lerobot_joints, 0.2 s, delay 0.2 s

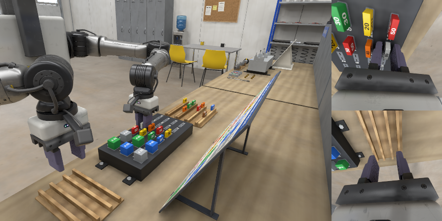R joints 85 38 -80 93 87 -97 55, 564 -197 134, 0 0 -100, 0 -100 0, 40. L joints 86 35 -93 103 85 -85 -21, 510 129 64, 0 0 -100, -100 0 0, 22. Torso joints 281. Base. Camera 928 -386 409, -49 77 -41, 84 55 3
{"right_j1.pos": 85.4, "right_j2.pos": 38.4, "right_j3.pos": -80.4, "right_j4.pos": 93.5, "right_j5.pos": 87.0, "right_j6.pos": -96.9, "right_j7.pos": 54.5, "right_grip.pos": 42, "left_j1.pos": 86.0, "left_j2.pos": 34.5, "left_j3.pos": -93.1, "left_j4.pos": 103.4, "left_j5.pos": 85.4, "left_j6.pos": -85.5, "left_j7.pos": -20.5, "left_grip.pos": 23, "t1.pos": 281.3, "forward.pos": 0.0, "left.pos": 0.0, "turn_left.pos": 0.0}

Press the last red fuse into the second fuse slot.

{"right_j1.pos": 85.4, "right_j2.pos": 38.4, "right_j3.pos": -80.4, "right_j4.pos": 93.5, "right_j5.pos": 87.1, "right_j6.pos": -96.9, "right_j7.pos": 54.6, "right_grip.pos": 42, "left_j1.pos": 87.9, "left_j2.pos": 40.1, "left_j3.pos": -91.2, "left_j4.pos": 103.1, "left_j5.pos": 87.8, "left_j6.pos": -87.8, "left_j7.pos": -26.6, "left_grip.pos": 23, "t1.pos": 281.3, "forward.pos": -0.1, "left.pos": 0.0, "turn_left.pos": 0.0}
